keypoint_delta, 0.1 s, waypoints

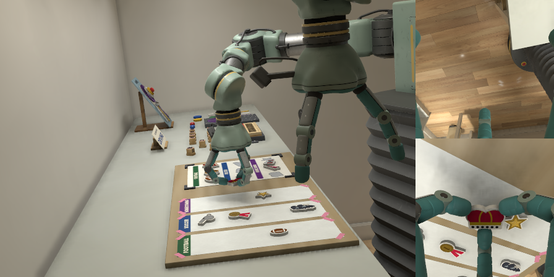R 23 384 1181, 0 100 0, 100 0 -2, 34, tips 0 -25 132, 22 13 132, -21 12 132. L 150 194 678, 0 100 0, -33 0 95, 142, tips 0 82 147, 71 -41 147, -71 -41 147. Base. Camera 1251, -3 22 98, 99 11 0

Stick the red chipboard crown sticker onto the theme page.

R549471567521499478480499521t500504498i493497497m507497497 L500500501500499500500499500 B500500500
